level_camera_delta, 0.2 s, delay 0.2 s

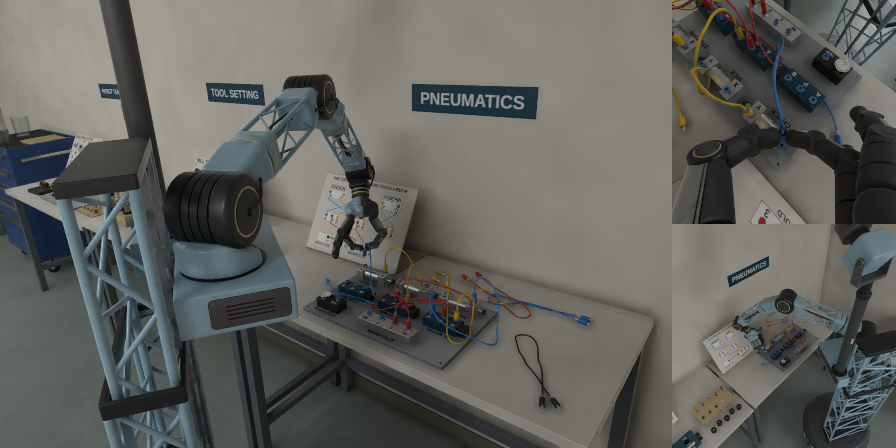R 51 679 1483, 0 81 -59, -100 0 0, 5, tips 0 -16 159, 30 95 176, 0 12 160, -30 94 176. Camera 795, -2 37 93, 100 6 0

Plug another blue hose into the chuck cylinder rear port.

R501518500500500500496t500509494i500497501m500489494r500498501
